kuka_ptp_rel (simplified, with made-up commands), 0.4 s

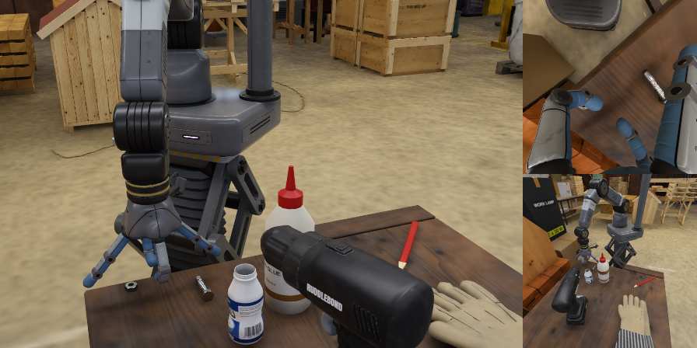R joints -26 57 91 0 33 -24, 403 184 33, 0 0 -100, 65 76 0, 28, tips 0 -21 111, 96 0 109, 0 21 111, -96 0 109. Torso joints 298. Camera 935 594 466, -84 -37 -39, -41 91 0

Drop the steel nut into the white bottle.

PTP_REL {A1 1.93, A2 -0.34, A3 0.55, A4 0.04, A5 -0.14, A6 -17.04}
GRIP(28.1)
SET_index({index_x 0.9, index_y 0.0, index_z -1.1})
SET_ring({ring_x -0.9, ring_y 0.0, ring_z -1.1})
